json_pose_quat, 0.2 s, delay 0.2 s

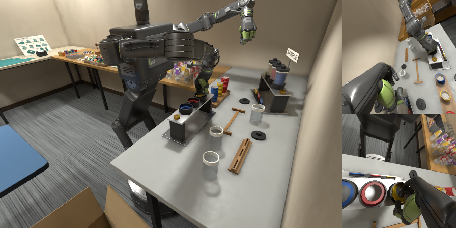R 313 87 152, 32 -20 -93, -79 48 -38, 3, tips 17 32 107, 19 54 108, 7 45 63, -10 43 56, -22 42 51. L 401 373 366, 1 -1 -100, -46 89 -1, 9, tips 17 -30 106, 18 -64 108, 6 -43 74, -10 -40 66, -21 -39 60. Base. Camera 683 -686 573, -52 68 -53, 81 58 -6
{"right": {"position": [0.313, 0.087, 0.152], "rotation": [0.095, -0.479, 0.856, -0.168], "gripper": 0.003, "thumb": [0.017, 0.032, 0.107], "index": [0.019, 0.054, 0.108], "middle": [0.007, 0.045, 0.063], "ring": [-0.010, 0.043, 0.056], "little": [-0.022, 0.042, 0.051]}, "left": {"position": [0.401, 0.373, 0.366], "rotation": [0.002, -0.238, 0.971, -0.005], "gripper": 0.009, "thumb": [0.017, -0.030, 0.106], "index": [0.018, -0.064, 0.108], "middle": [0.006, -0.043, 0.074], "ring": [-0.010, -0.040, 0.066], "little": [-0.021, -0.039, 0.060]}, "base": [0.000, 0.000, 0.000]}

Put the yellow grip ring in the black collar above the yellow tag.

{"right": {"position": [0.313, 0.087, 0.153], "gripper": 0.010, "thumb": [0.017, 0.026, 0.107], "index": [0.019, 0.060, 0.107]}, "left": {"thumb": [0.017, -0.029, 0.106], "index": [0.018, -0.065, 0.107], "ring": [-0.010, -0.040, 0.065]}}
